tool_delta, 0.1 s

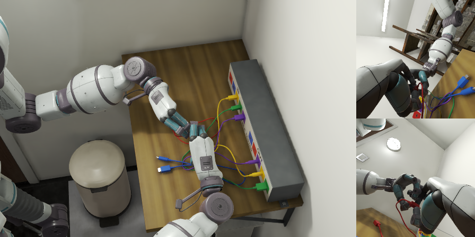R 40 1093 741, -13 39 91, -5 -92 38, 0, tips 24 44 132, 27 70 135, 9 55 79. L 24 1088 730, 69 60 -40, -10 64 76, 8, tips 24 -38 133, 26 -79 135, 9 -54 93. Base. Camera 1205, -1 81 59, 100 1 0

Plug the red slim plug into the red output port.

R501501501500500500501t502509496i502491495m500499501 L500502506499500500501t500500501i500499500m500499500 B500500500
